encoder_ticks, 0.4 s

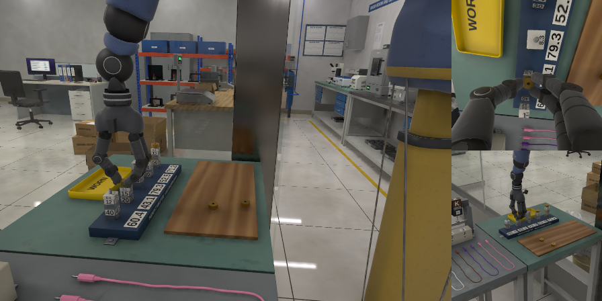R joints -13 110 -97 89 22 19 13, -31 -1004 94, 1 -1 -100, 14 99 -1, 11, tips 0 -17 176, 15 17 178, -15 16 178. Torso joints 903. Base. Camera 629 -837 373, -94 12 -31, 12 99 3
1898,3298,941,3059,2297,2268,2201,11,0,-17,176,15,17,178,-15,16,178,903,0,0,2048

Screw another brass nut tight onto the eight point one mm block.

2024,3306,878,3065,2225,2281,2709,0,0,-4,171,15,7,174,-15,7,174,903,0,0,2048
